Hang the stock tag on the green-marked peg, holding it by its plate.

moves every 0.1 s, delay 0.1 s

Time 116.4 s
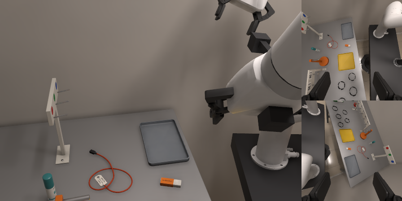C532 R553572458459578454409461514089e657580447 L537579362487583554599512504089e626564269

hold
R497502500500501499500
R493506499500503498497
R484513497499506495500
R475519495498510493493
R466526492498514491500
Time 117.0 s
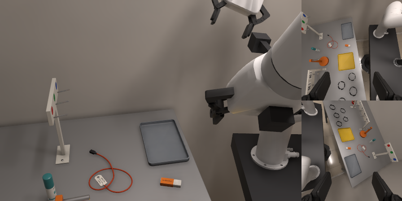C532 R547577457460580456408467522080e655578445 L537579362487583554599512504089e626564269

R462530490498516491493
R461531489498517492500e483490484
R460533489498517492493e482490484
R461533488499518492500
R460534488499519493494
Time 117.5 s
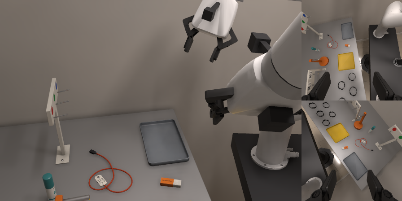C532 R527593451462586465415483550067e646572438 L537579362487583554599512504089e626564269

R461533486499519494500
R462533486499519494494
R463534486499519495500e476489491
R463533485499519496494e475490491
R465532486499519496500
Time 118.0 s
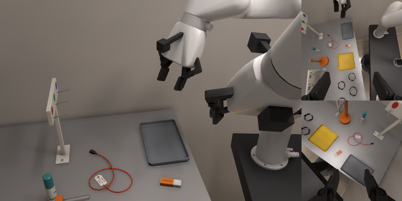C532 R507611444463590476435493576051e633565434 L537579362487583554599512504089e626564269

R465532486500519496494
R467530486500520497500
R467530485500520498497
R469529486500520499500e470493495
R470529486500519499500e468495495
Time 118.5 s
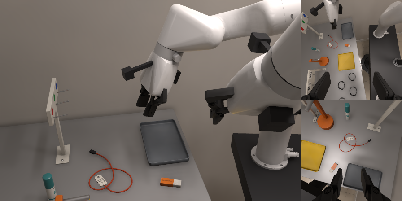C532 R490627437464592488465498594042e617560433 L537579362487583554599513504089e626564269

R472528486500519499500
R473527488500520499500
R474526487501520500500
R475525487501520501500e470505486
R477524488501519501500e473511478
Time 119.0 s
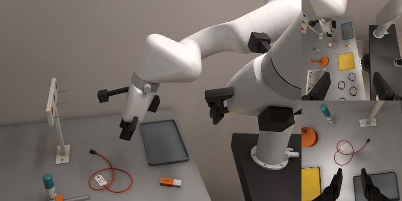C532 R476641430465594502500498600042e600559430 L537579362487583554599513504089e626564269

R478522489500519502500
R479523489500520502500
R481522491501520502500
R483522491501519502500
R485520492501519502500
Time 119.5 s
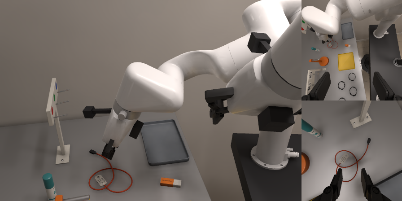C532 R467652425466593514531497595042e590567418 L537579362487583554599513504089e626564269

R487519494501520502500
R488518493501519503500
R490518495501519503500
R491516496502519504500
R493514496502519504500
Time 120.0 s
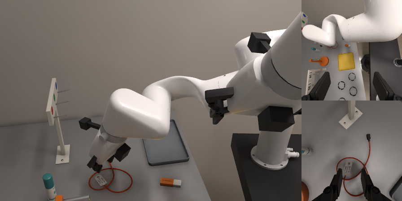C532 R460662422469591528565498576042e582584403 L537579362487583554599512504089e626564269

R495513496502518504500
R496508499501515503500
R498506499501510502500
R499503500501505501500
hold
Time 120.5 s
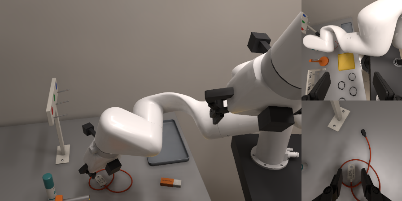C532 R459667421473589537580500559042e580592398 L537579362487583554599512504089e626564269

hold
R500500501500500500492
R499505501
R498510501500500500489
R498514501
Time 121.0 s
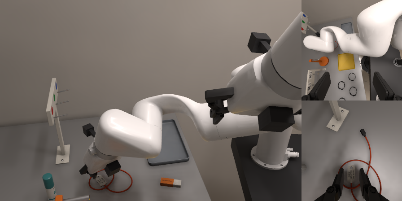C532 R459668421473589537581500559032e579593398 L537579362487583554599512504089e626564269

R499512500
R500510501
R500507500
R500504500
hold
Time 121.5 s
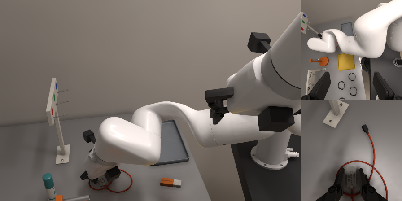C532 R458673421473589537581500559031e578596397 L537579362487583554599512504089e626564269

R500500500
R500500500500500500494
hold
hold
hold
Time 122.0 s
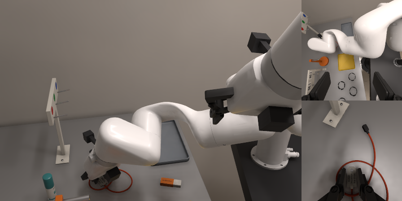C532 R458673421473589537581500559025e578596397 L537579362487583554599512504089e626564269

R500500500500500500492
hold
hold
hold
R500500500500500500494
R500495500
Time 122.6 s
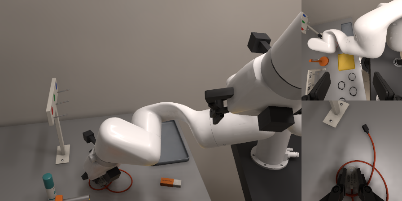C532 R458673421473589537581500559021e578596397 L537579362487583554599512504089e626564269

R500490501
R501482502
R502480504
R502482504
R502489504
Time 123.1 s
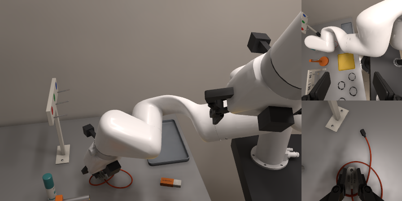C532 R459667422473589537581500559021e579593398 L537579362487583554599512504089e626564269

R502495503500500500500
R500498501
hold
hold
hold
R499498502501499502500
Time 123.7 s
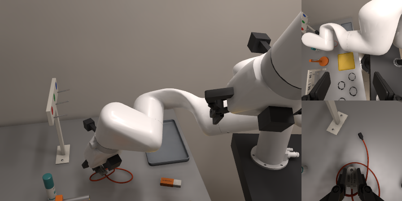C532 R459664423473589537581500559021e580592399 L537579362487583554599512504089e626564269

R499496503501498505500
R498493506502497510500
R496490509504496514500
R495488512505495517500
R495486513505494518500
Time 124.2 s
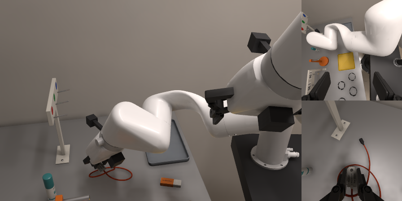C532 R458661426458582539577510563021e587592396 L537579362488583555599512504089e626564269

R495484514506493518500
R494484514506493517500
R494485515506493517500
R494484515505493517500
R494483516505492517500
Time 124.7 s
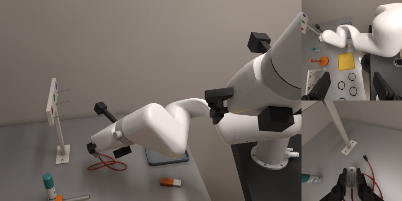C532 R455653432433563539565524572021e592593395 L537579362488583555599512504089e626564269

R493482517506492517500
R493483517506492517500
R493482515506492517500
R492481515505491517500
R491481513504490516500
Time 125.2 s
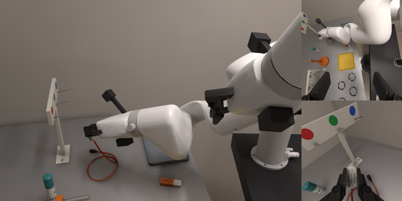C532 R452643442411533533543533584021e579581407 L537579362487583555599512504089e626564269

R491482514504489516500
R491483513504489516500
R491485513504489516500
R490485511503489516500
R491487509503489515500
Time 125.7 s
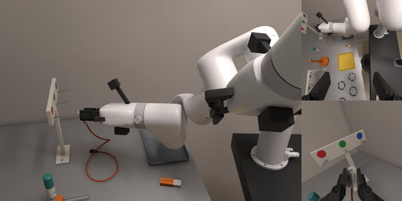C532 R447634448402504517518536592021e562585413 L537579362487583555599512504089e626564269

R491490508502489514500
R493494505502491511500
R495497503501494508500
R497498500
hold
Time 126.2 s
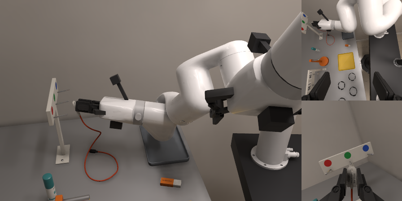C532 R444630451401485504498534594021e552593416 L537579362487583555599512504089e626564269

hold
hold
R498498501
R495496502
R492495502
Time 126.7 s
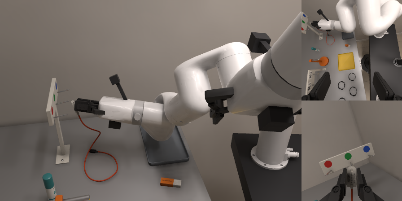C532 R443629451401484503498534594021e551594416 L537579362487583554599512504089e626564269

R492497501
R493499500
R494501500
R493501499e496502503
R491502498e496502503
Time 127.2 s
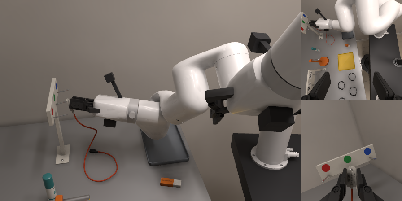C532 R439628451401484503498534594021e550595417 L537579362487583554599512504089e626564269

R489502498
R487503497
R488503498
R490503499
hold
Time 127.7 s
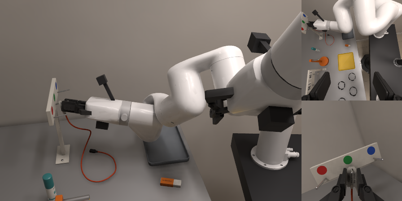C532 R433629450401484503497534594021e547598418 L537579362487583554599512504089e626564269

R498501500
hold
hold
hold
hold
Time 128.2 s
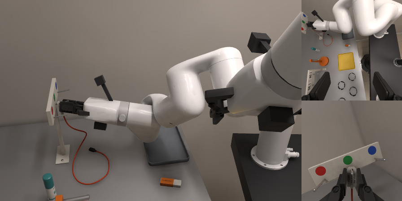C532 R433629450401484503497534594021e547598418 L537579362487583554599512504089e626564269

hold
hold
hold
hold
hold
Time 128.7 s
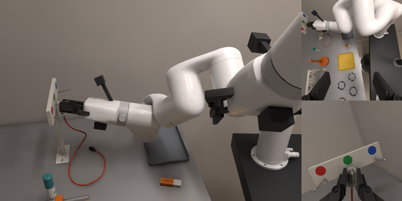C532 R433629450401484503497534594021e547598418 L537579362487583554599512504089e626564269

hold
hold
hold
hold
hold
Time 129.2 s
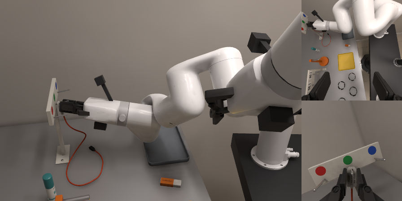C532 R433629450401484503497534594021e547598418 L537579362487583554599512504089e626564269

hold
hold
R500500500500500500515
hold
hold
